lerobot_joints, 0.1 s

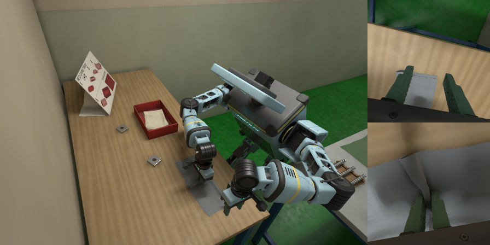R joints 128 -2 -90 72 92 -90 81, 530 77 814, 0 0 -100, -11 -99 0, 11. L joints 146 47 -95 87 -77 100 -56, 568 304 941, 0 0 -100, 99 -11 0, 49. Torso joints 269. Base. Camera 993 531 1688, -46 -62 -63, -83 55 6
{"right_j1.pos": 127.6, "right_j2.pos": -1.9, "right_j3.pos": -90.0, "right_j4.pos": 72.4, "right_j5.pos": 92.0, "right_j6.pos": -90.4, "right_j7.pos": 80.8, "right_grip.pos": 10, "left_j1.pos": 145.8, "left_j2.pos": 47.2, "left_j3.pos": -95.5, "left_j4.pos": 86.9, "left_j5.pos": -76.7, "left_j6.pos": 100.5, "left_j7.pos": -55.9, "left_grip.pos": 44, "t1.pos": 269.1, "forward.pos": 0.0, "left.pos": 0.0, "turn_left.pos": 0.0}

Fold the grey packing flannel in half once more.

{"right_j1.pos": 128.0, "right_j2.pos": -1.9, "right_j3.pos": -89.5, "right_j4.pos": 72.4, "right_j5.pos": 92.3, "right_j6.pos": -91.0, "right_j7.pos": 80.7, "right_grip.pos": 5, "left_j1.pos": 145.8, "left_j2.pos": 47.2, "left_j3.pos": -95.5, "left_j4.pos": 86.9, "left_j5.pos": -76.7, "left_j6.pos": 100.5, "left_j7.pos": -55.9, "left_grip.pos": 44, "t1.pos": 269.0, "forward.pos": 0.1, "left.pos": 0.0, "turn_left.pos": 0.0}
